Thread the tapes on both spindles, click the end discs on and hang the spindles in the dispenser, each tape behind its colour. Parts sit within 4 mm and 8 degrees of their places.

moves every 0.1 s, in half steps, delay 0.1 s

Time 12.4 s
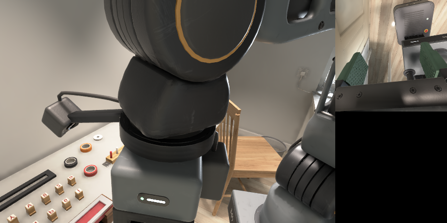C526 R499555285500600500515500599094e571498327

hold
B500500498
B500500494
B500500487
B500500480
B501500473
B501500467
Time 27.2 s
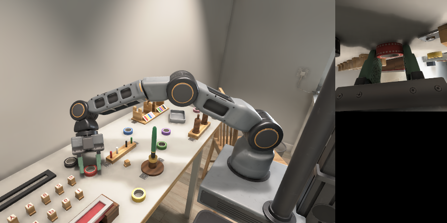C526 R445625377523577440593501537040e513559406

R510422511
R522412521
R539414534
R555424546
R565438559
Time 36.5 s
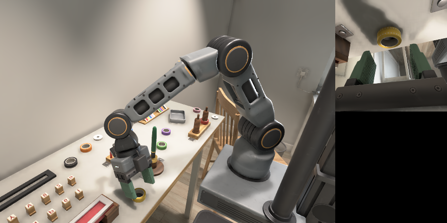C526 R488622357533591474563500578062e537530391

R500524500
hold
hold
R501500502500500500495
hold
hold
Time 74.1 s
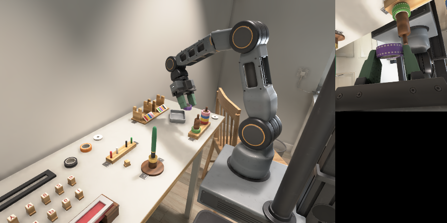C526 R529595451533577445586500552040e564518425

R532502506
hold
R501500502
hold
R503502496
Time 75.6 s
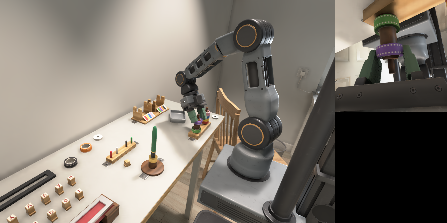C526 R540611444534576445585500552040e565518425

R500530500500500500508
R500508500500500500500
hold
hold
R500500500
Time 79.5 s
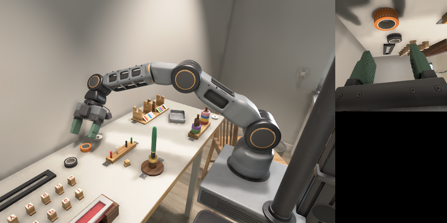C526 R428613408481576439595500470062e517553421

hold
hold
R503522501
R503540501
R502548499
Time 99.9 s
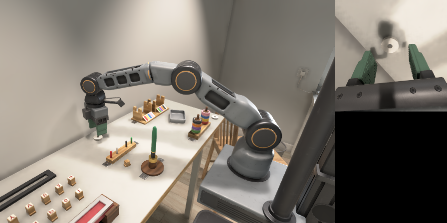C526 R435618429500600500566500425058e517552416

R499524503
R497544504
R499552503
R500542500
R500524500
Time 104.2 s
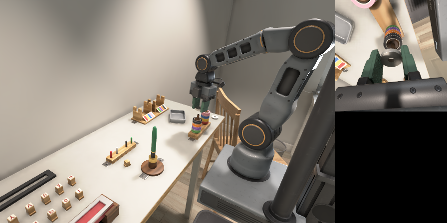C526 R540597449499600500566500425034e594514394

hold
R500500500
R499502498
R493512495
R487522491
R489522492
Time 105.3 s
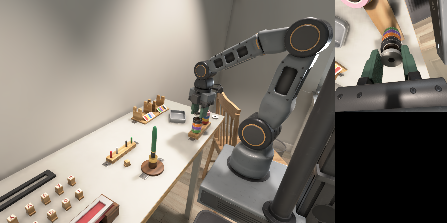C526 R538604447500600500566500425034e592513397

R500516500
hold
hold
hold
R498510501
R498520501
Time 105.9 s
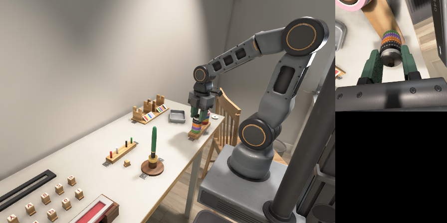C526 R538607447500600500566500425034e591513398

R500528500
R500534500
R500522500
R500510500
R500498500
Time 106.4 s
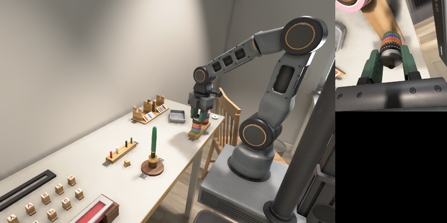C526 R538608447500600500566500425034e590513398

R500490500
R500488500
R500492500
hold
hold
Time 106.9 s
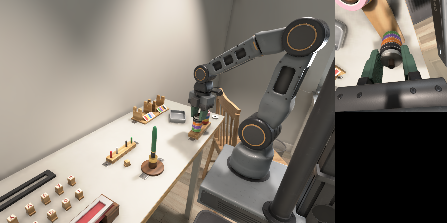C526 R538606447500600500566500425034e591513398

R500508500
R498514501500500500512
R498512501
hold
hold
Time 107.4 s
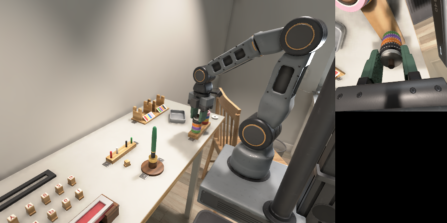C526 R538608447500600500567500425034e590513399

hold
hold
hold
hold
R502478499500500500512
R504454503
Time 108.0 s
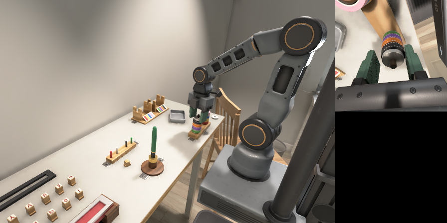C526 R538608447500600500567500425046e590513399

R519444524
R536452549
R551468571
R559482582
R561492586
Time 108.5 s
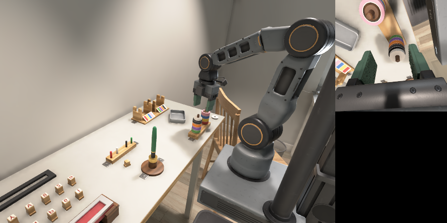C526 R545596456500600500567500425058e591514395

R564498587
R564506587
R564514587
R559530582
R556548575
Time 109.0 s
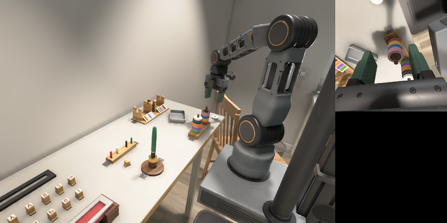C526 R562597481499600499566500425058e583513410

R544572561
R531586543
R516580523
R507564510
R501536502
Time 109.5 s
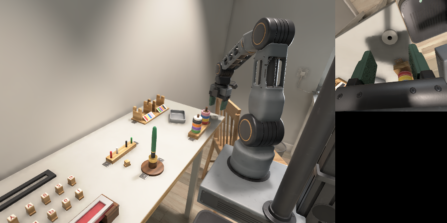C526 R570614493500600499566500425058e581516425

R500514500
hold
hold
R498522501
R498544501
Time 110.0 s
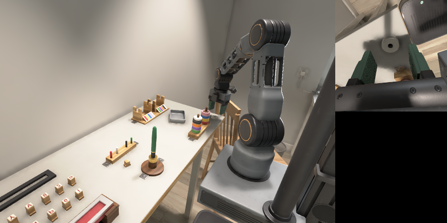C526 R570619493500600500566500425058e581517429

R498552501
R500542500
R500524500
hold
R500502500500500500460
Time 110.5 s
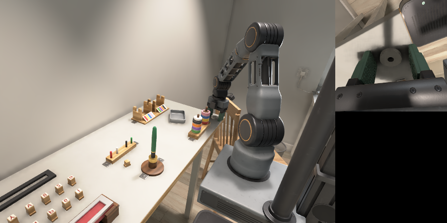C526 R570628493500600500567500425058e580519435

R500502500500500500460
R500502500500500500460
hold
R500502500500500500460
R500502500500500500460
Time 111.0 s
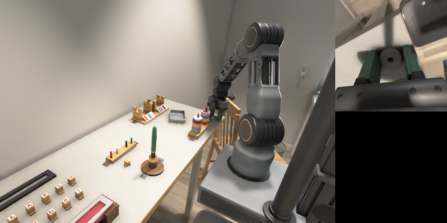C526 R570628493500600500567500425036e580519435

R500502500
hold
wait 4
R500480500
R500454500
R499428498
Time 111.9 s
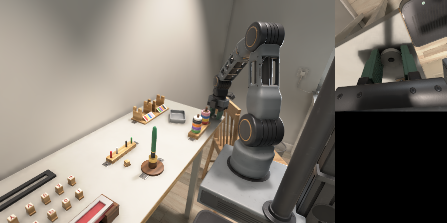C526 R570626494500600500567500425034e580519434

R496414496
R490406489
R482408478
R469422460
R456444444
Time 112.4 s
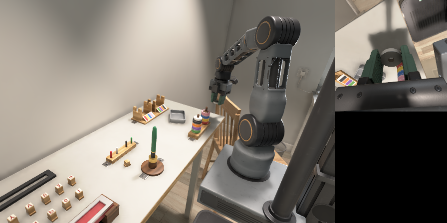C526 R567603490500600500567500425034e582514418

R447470430
R443490426
R450500436
R462502452
R480502474
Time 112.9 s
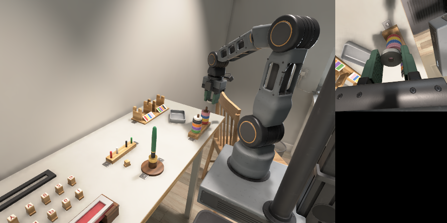C526 R555597473500600500567500425034e585513403

hold
hold
R498500501
R497502499
R490510494
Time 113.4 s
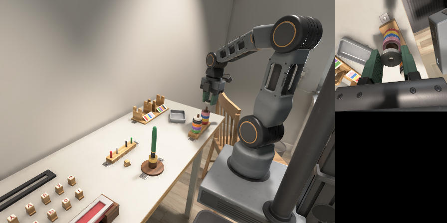C526 R553597470500600500567500425034e586513401

R483518488
R487520491
R494518496
R499518498
R499518498
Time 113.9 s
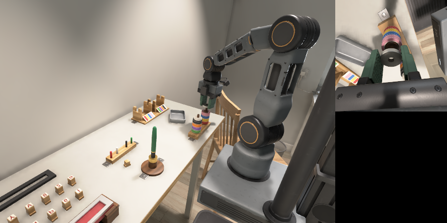C526 R551602468500600500567500425034e585513403

R500522500
R500524500
R500516500
R500506500
hold
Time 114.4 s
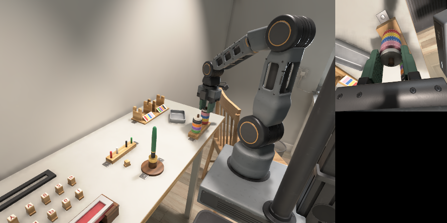C526 R551607468500600500567500425034e584513405

hold
R500510500
R500520500
R500526500
R498532501
R497524499
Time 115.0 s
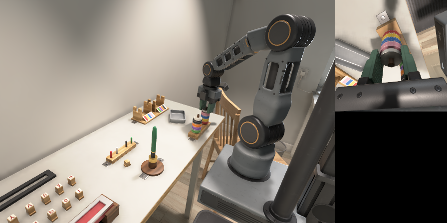C526 R551607469500600500567501425034e584512406

R497508499
R499498498
R500488500
R500488500
hold
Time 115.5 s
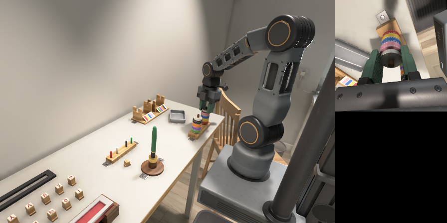C526 R551607468500600500567500425034e584513405

hold
R500506500
R500514500500500500510
hold
hold
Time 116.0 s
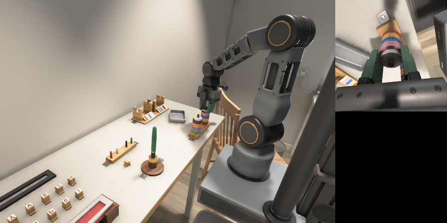C526 R551607468500600500567500425034e584513405

hold
hold
hold
hold
R500488500
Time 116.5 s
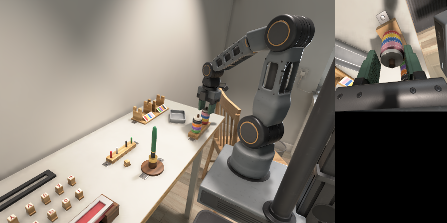C526 R551608468500600500567500425044e584513405

R500478500500500500471
R500482500
hold
hold
hold
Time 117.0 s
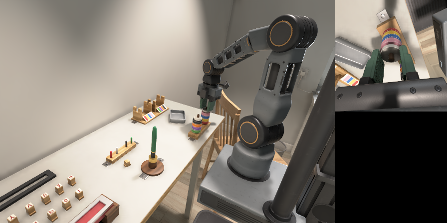C526 R551605468500600500567500425026e584513404

hold
R500502500
R500512500
R500522500
R500532500
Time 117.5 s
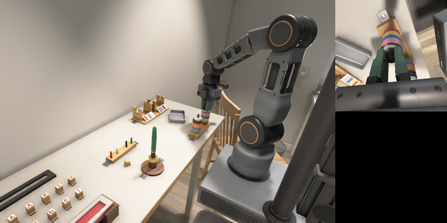C526 R551605468500600500567500425015e584513404

R500538500
R500530500
R500518500
R500506500
R500498500500500500529
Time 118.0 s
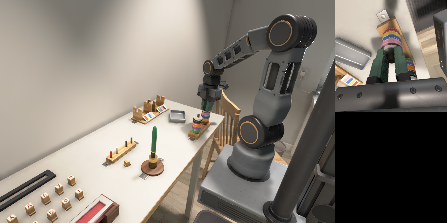C526 R551605468500600500567500425015e584513404

R500496500
R500496500
hold
hold
hold
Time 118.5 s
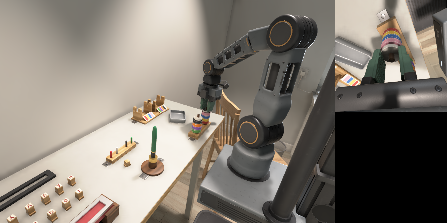C526 R551605468500600500567500425031e584513404

hold
hold
hold
R500510500
R500518500500500500460
R500516500500500500460
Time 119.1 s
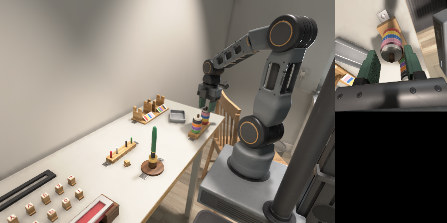C526 R551605468500600500567500425044e584513404

R500506500500500500460
hold
R500500500500500500460
R500500500500500500465
hold
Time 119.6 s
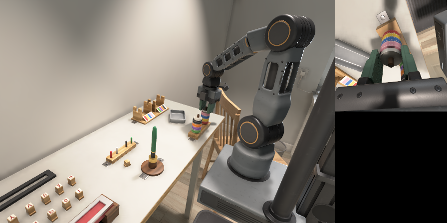C526 R551607468500600500567500425034e584513405

R500494500
R500490500
R500492500
hold
hold
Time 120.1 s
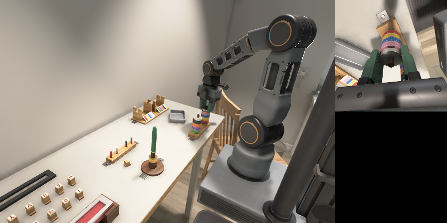C526 R551606468500600500567500425034e584513404

hold
hold
R500506500
R500514500500500500512
hold
R500504500
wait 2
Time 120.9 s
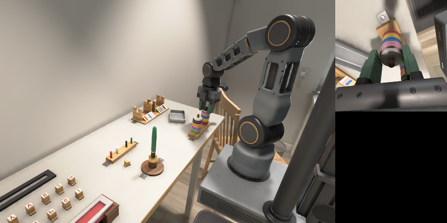C526 R551608468500600500567500425043e584513405

hold
hold
hold
R500478500500502500520
R499454498502502499500
R490446489509502491500
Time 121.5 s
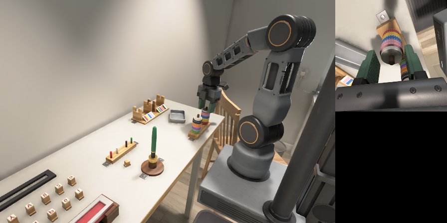C526 R551605468500600500566500425047e584513405

R480452479517504480500
R469466464521506474500
R461478454521508471500
R457490450521508471500
R456496448521508474500
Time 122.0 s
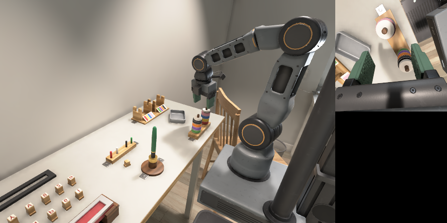C526 R544595460520597516562500422066e590513399

R458502447521508474500
R458508447520508472500
R460520451519508470500
R465534457517508471500
R475550468517508471500
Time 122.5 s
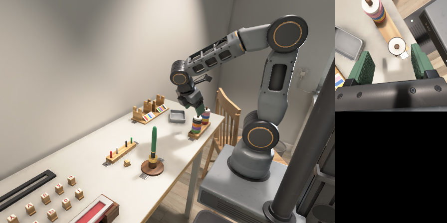C526 R532599445548582533556500417066e577513407

R483558479518508473500
R492554488515506477500
R497540495512504483500
R502522499504502491500
hold
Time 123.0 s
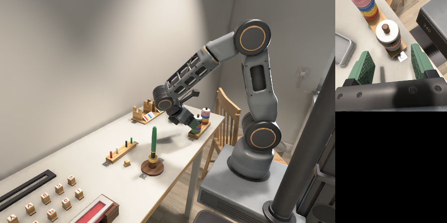C526 R530610442563567539552500415066e558518410

hold
R500500500
R501502502
R513510507
R524520512
R531526518
